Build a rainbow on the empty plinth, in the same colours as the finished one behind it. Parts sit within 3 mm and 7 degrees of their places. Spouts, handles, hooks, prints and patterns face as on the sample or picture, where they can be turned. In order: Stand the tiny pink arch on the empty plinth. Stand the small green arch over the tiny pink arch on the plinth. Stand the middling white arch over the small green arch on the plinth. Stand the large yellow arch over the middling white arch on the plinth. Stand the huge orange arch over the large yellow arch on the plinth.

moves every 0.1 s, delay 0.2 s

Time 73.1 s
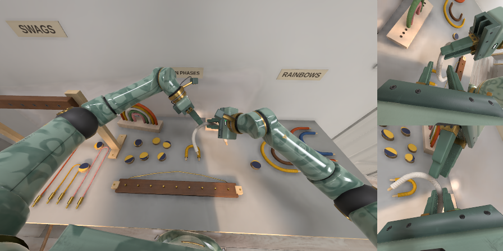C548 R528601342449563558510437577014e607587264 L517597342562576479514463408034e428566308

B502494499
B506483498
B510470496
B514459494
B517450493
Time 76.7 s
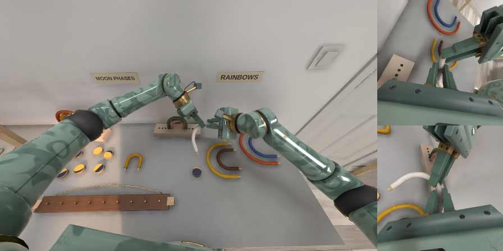C548 R528601342449563558510437577014e607587264 L521602341561576478514463408014e431568308

R500499500
R501498499
R503495496
R507491491 L497499501503500501500
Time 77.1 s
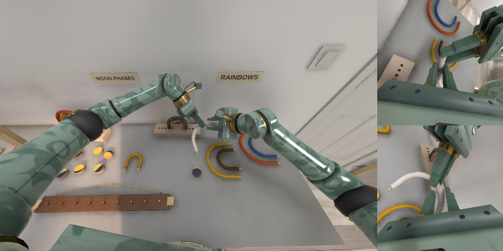C548 R528601342449563558510437577026e607587264 L521602341561576478513463408014e431568308

R511486486 L493499503506500501500
R513487482498500500500 L488499505511500502500
R512494480495501501500 L483499507515500503500
R509504478491503502500 L480498508517501504500
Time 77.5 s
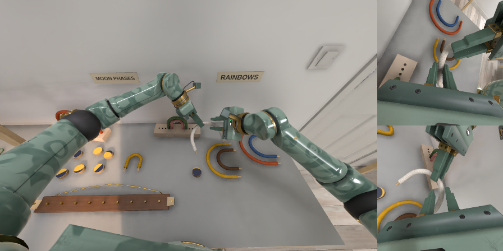C548 R532597338449563558510437577026e611586262 L519602342560578483514469406014e429567308

R506516475487505503500 L479498509518502504500
R504524472485506504500 L479498510519502505500
R504528471483507504500 L479498510519501506500
R503529472483508503500 L478498509518501506500
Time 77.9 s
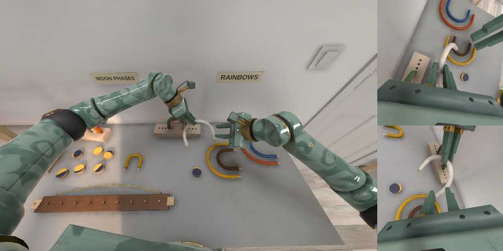C548 R535600328449569552516449584026e616585257 L510601346556583503513495401014e421565306

R503529472483508502500 L478498509517502507500
R503528472483508502500 L478498509517502508500
R504528472483508501500 L478497510518502508500
R503527472484508501500 L478497509517502508500
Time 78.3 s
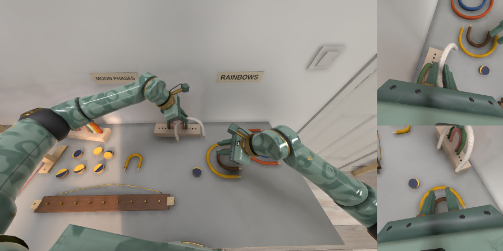C548 R537613316451578539529472592026e617588251 L501600350548585524510522403014e412563303

R503526473484508500500 L479497509516501509500
R503522477487507500500 L483497507513500508500
R502515484491505500500 L488497505509500506500
R501508491495503500500 L493498503505501503500
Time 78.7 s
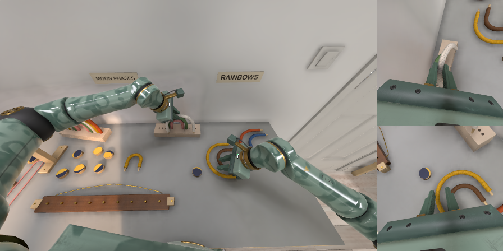C548 R538624305454585526540494592026e618591246 L492599354538581544504546411014e406560301

R500503496 L497500501
R500501499499500499500 L499500499501500500500
L500500499
R500499500500500500500
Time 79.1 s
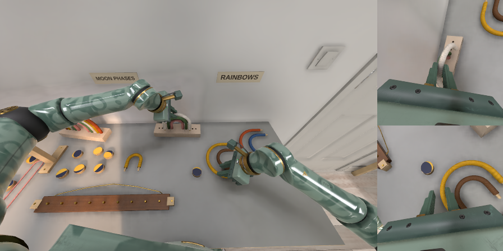C548 R538628301455586522543500590026e618592243 L489599355535580549502552414014e404559300

hold
hold
L500500502
L499500506
L499501510499500500500
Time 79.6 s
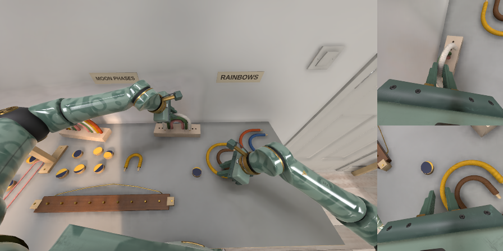C548 R538628301455587522543500590026e618592244 L489599355535580549502552415014e404559300

L499501513
L499502513
L499503511
L500503506
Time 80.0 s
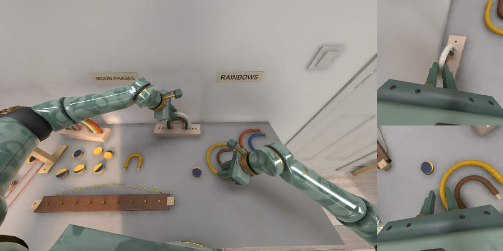C548 R538628301455587522543500590026e618592244 L489600359535580549502551414014e405559301

L500503502
hold
hold
hold
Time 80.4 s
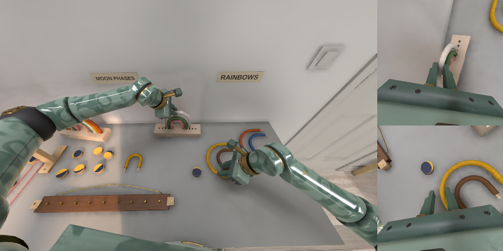C548 R538628301455587522543500590026e618592244 L489601363535580549502551414014e406559301

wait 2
L500500499
L500501499500501500500
L500503500
L500504500
L500504499
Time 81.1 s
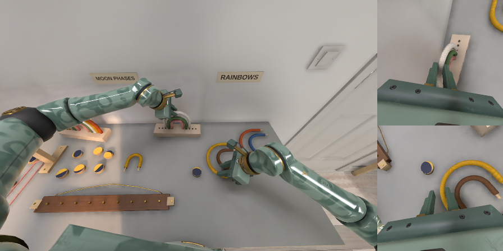C548 R538628301455587522543500590026e618592244 L489602363535580548501551414014e406560301

L500504499
L500504499
L500504499
L500504500
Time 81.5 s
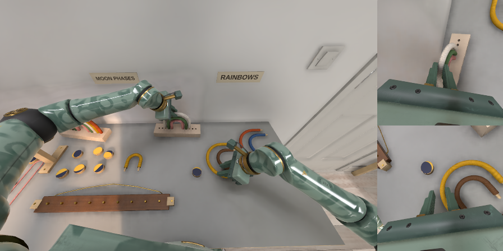C548 R538628301455587522543500590026e618592244 L489604363535580548501551414014e406561301

L500504500
L500504499
L500503499
L500502499
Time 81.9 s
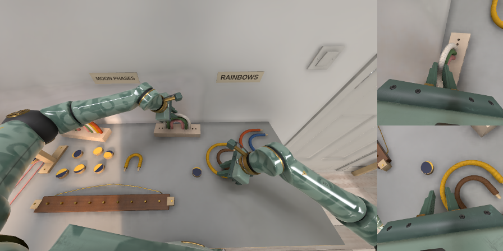C548 R538628301455587522543500590026e618592244 L489606363535580548501551414014e407562301

hold
hold
L500501500500500500514
hold
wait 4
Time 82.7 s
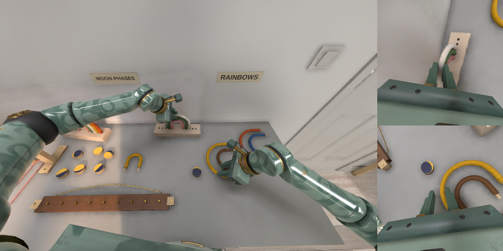C548 R538628301455587522543500590026e618592244 L489606363535580549501552414014e407562301

hold
hold
R500502500 L499497498
R501507500e497505496 L497494496
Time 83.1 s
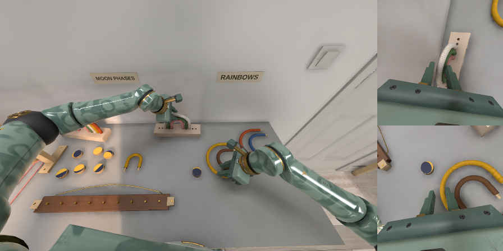C548 R538628301455587522543500590026e618592244 L489607363535580549501552414028e407562300

R502512500500501499500 L495490494
R502516500 L494486492
R502516500 L494485492
R501515500500501500500 L495488493
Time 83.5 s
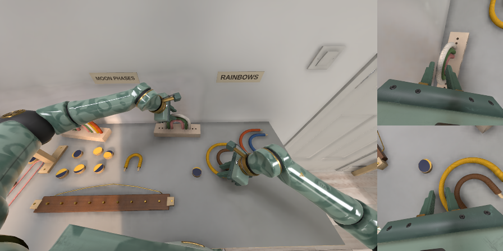C548 R539631301456587522544500590026e617593243 L488604361535580549501552414028e405561300

R500511500 L497492495
R500508500
R500504500
hold
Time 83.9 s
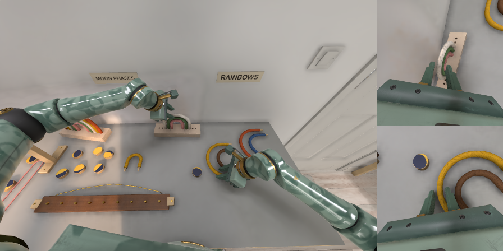C548 R539637302456587522545500589026e616595240 L486600358535580549501552414028e402559299

R500500499
R500500499500500500474
hold
hold
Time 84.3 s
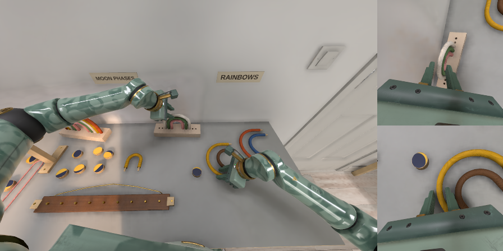C548 R539638301456587522545500589026e616596240 L486600358535580549501552414028e402559299

hold
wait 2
R500495500 L501499499498498498506
R500490500 L502499498497496496500
R497482502500501501500 L503499497494493494500
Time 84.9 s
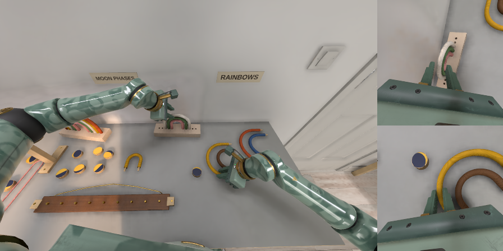C548 R539638301456587522545500589014e616596240 L486600358535580548501551414028e402559299

R493476505500502503500 L505498495492491492500
R485472512501504506500 L506498494491489491500
R477471519501506509500 L506498494490488491500
R471471523501508512500 L505498494489488491500
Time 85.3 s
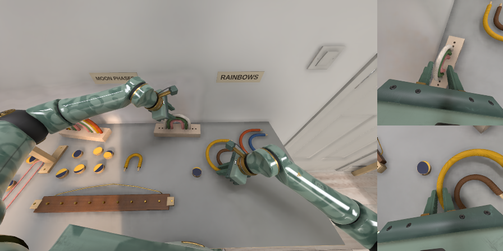C548 R537630303454586523547501588014e616594243 L488599357538581545516542411034e403560299

R468471526501509514500 L505498495489488491500
R466471526501510514500 L506498494489488491500
R466471526501509514500e468513514 L506498494489488491500
R468471525501508514500 L506498494489488491500
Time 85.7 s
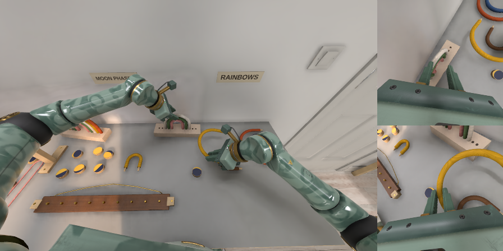C548 R525618313443576530556510582014e608597250 L490599355542582539536524410034e404562299

R471474523500508514500 L505498494489488492500
R478480518500506511500 L506497495489488492500
R486487511501504507500 L506497494489488492500
R493493505 L506498494488488493500
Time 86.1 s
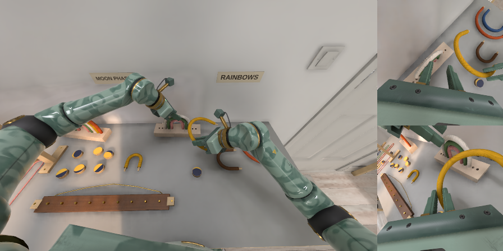C548 R512607324433564537563522575014e595602256 L492598352546582533554504416034e405564299

R498497501500501501500 L506498494488488493500
L506498494488488493500
L506498494488487494500
R500500499 L506497494488488494500
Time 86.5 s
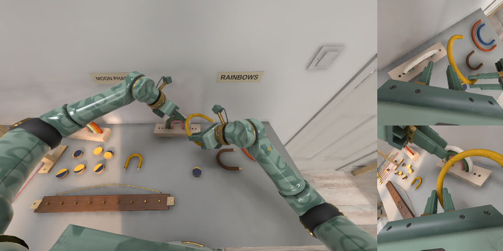C548 R509604326431561540564524573014e591602257 L495597350550582527567483428034e407567299

L506497494488488494500
L505498495487488494500
L505498494487488494500
L506497494487488495500
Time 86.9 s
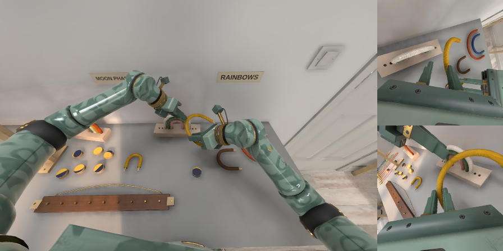C548 R509604326431561539564524573014e591603257 L498596348553582522577465446034e409569299

L506497494487488495500
L505498495487488496500
L505498495488489496500
L504498496491492497500
